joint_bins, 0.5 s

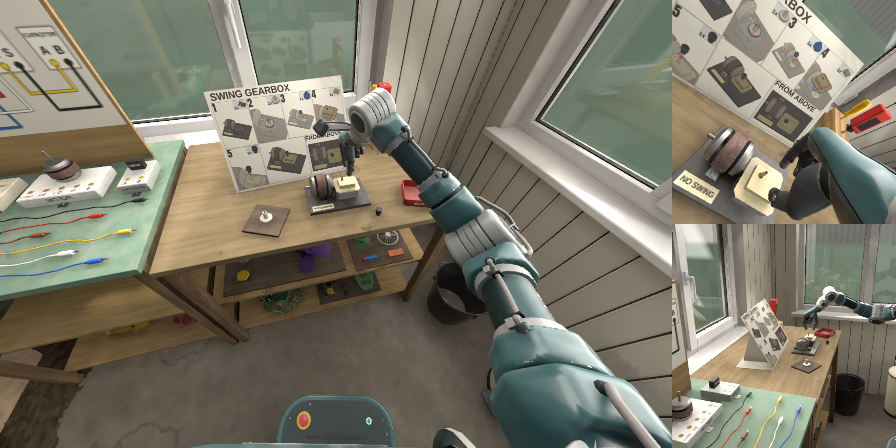R joints 67 18 -48 78 41 -83 27, 688 -26 871, -1 0 -100, 97 24 -1, 16, tips 15 25 125, 15 69 126, 7 43 74, -10 40 66, -22 39 60. Torso joints 555. Base. Camera 132 -1 1272, 65 1 -76, 1 -100 0

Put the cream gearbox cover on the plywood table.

119 131 120 128 125 141 132 81 128 120 128 128 135 128 128 128 128 128 128 128 128 128 128 127 128 128 128
